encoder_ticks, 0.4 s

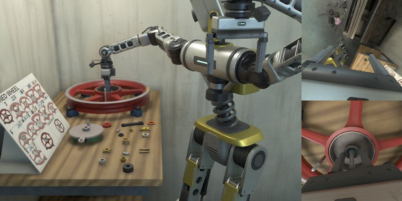R joints 67 110 -91 73 -75 71 -5, 171 -699 95, 0 0 -100, -57 -82 0, 45. L joints 161 60 -126 95 -55 115 -86, 340 350 433, 0 0 -100, 89 -46 0, 110. Torso joints 463. Base. Camera 939 884 616, -52 -79 -32, -83 56 -1
2813,3304,1018,2880,1189,2861,1993,45,3880,2728,612,3125,1420,3360,1073,110,463,0,0,2048

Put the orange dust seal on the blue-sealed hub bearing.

2799,3329,1112,2891,1171,2941,1999,45,3880,2728,612,3125,1420,3359,1072,110,463,0,0,2048
